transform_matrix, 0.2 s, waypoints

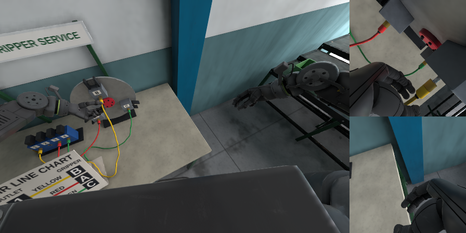R 366 -282 346, -27 71 -65, 83 -17 -53, 27, tips 13 19 104, 20 59 106, 5 59 105, -8 34 55, -18 33 50. L 489 292 271, 31 -95 -9, 3 -9 100, 18, tips 13 -24 105, 20 -54 105, 5 -54 106, -8 -34 55, -18 -33 50. Base. Camera 121 -8 702, 53 -6 -84, -12 -99 0
right matrix: 0.488 0.830 -0.269 0.366 0.680 -0.169 0.713 -0.282 0.547 -0.531 -0.647 0.346; gripper: 0.027; thumb: 0.013 0.019 0.104; index: 0.020 0.059 0.106; middle: 0.005 0.059 0.105; ring: -0.008 0.034 0.055; little: -0.018 0.033 0.050
left matrix: 0.949 0.034 0.313 0.489 0.315 -0.086 -0.945 0.292 -0.005 0.996 -0.092 0.271; gripper: 0.018; thumb: 0.013 -0.024 0.105; index: 0.020 -0.054 0.105; middle: 0.005 -0.054 0.106; ring: -0.008 -0.034 0.055; little: -0.018 -0.033 0.050
base: 0.000 0.000 0.000

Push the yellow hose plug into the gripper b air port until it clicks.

right index: 0.019 0.060 0.105; ring: -0.008 0.034 0.054
left matrix: 0.949 0.034 0.313 0.487 0.315 -0.086 -0.945 0.292 -0.005 0.996 -0.092 0.272; gripper: 0.008; thumb: 0.013 -0.030 0.105; index: 0.020 -0.051 0.105; middle: 0.005 -0.048 0.106; little: -0.018 -0.033 0.049
